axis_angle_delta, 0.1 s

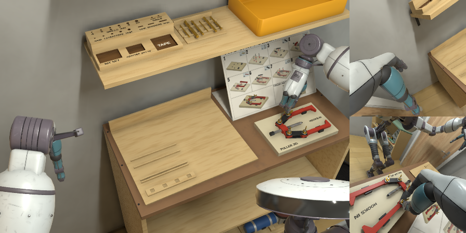R 714 -402 82, 1 1 -100, -43 90 0, 6, tips 22 39 153, 24 77 155, 8 54 93. L 644 495 317, 0 0 -100, -100 0 0, 119, tips 22 14 152, 30 -130 154, 6 -130 154. Base. Camera -136 444 1195, 64 -26 -72, -40 -92 -2

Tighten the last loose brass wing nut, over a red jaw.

right position: 0.0 0.1 -0.7; rotation: -0.03 0.06 1.00 15.0; gripper: 0.6; thumb: 0.0 0.1 0.0; index: 0.0 0.0 -0.1; middle: 0.0 0.0 0.0
left position: 0.0 0.0 0.0; rotation: -0.96 -0.19 -0.19 0.1
base: 0.0 0.0 0.0
